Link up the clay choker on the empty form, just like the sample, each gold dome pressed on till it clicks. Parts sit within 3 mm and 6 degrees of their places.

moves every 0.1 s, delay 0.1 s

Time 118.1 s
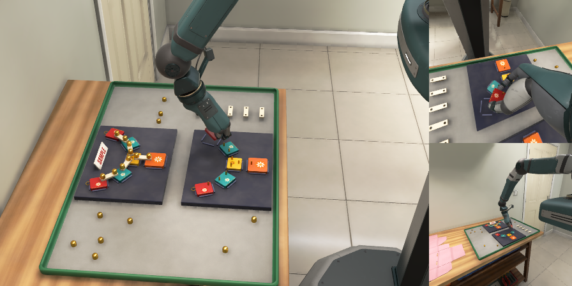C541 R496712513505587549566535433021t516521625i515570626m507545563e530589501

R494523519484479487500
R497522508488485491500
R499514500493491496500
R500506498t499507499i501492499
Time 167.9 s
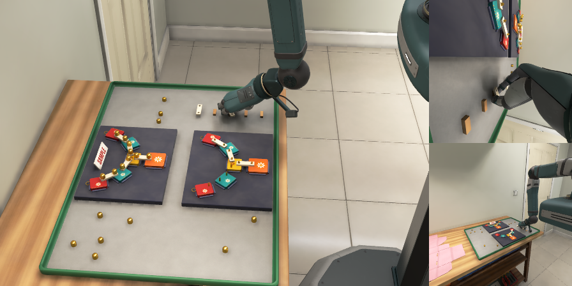C541 R506727548479577561405500467001t515535624i516559626m507543572e535596532

hold
Rt500502500i500498500
Rt500501500i500499500
Rt500499500i500501500
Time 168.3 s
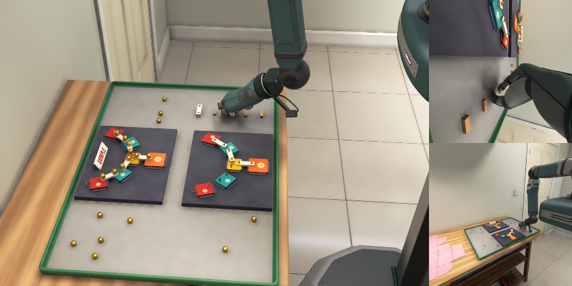C541 R506727548479577561405500467001t515535625i516559626m507543572e535596532

Rt500497500i500503500
Rt500497500i500504500
Rt500497500
hold
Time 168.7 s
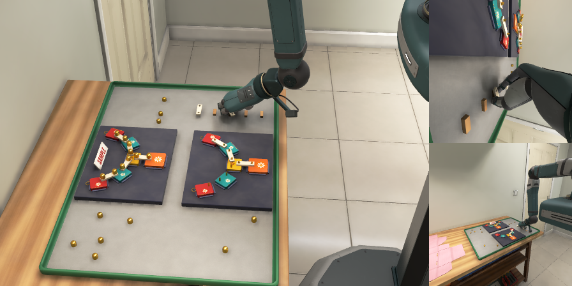C541 R506727548479577561405500467005t515532625i516562626m507543572e535596532

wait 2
R499496500i499501500
R499492500
R500489500m500500501
R501490500m500500502
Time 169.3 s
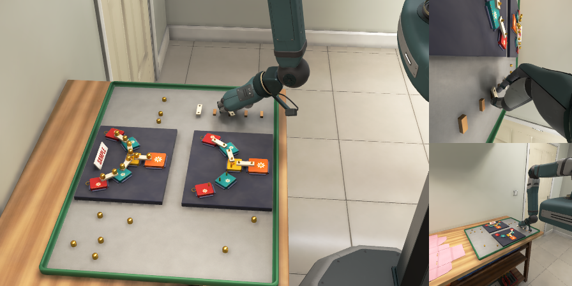C541 R506726548479577561405500467007t515531625i515563626m507543572e535595532

R500493500i500499500
hold
hold
hold
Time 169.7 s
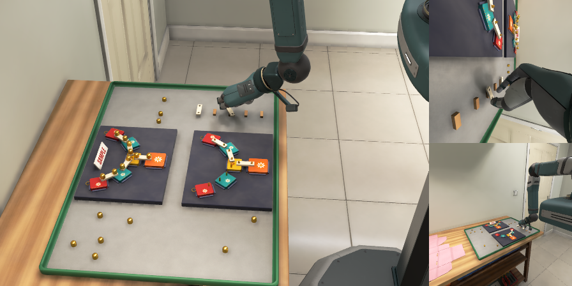C541 R506723548479577561405500467007t515531625i515563626m507543574e535592532

R499498502490508498500t501489500i500511500
R498495503480517495500t501485500i500515500
R498494504475522495500t500487500
R499495503476524497500
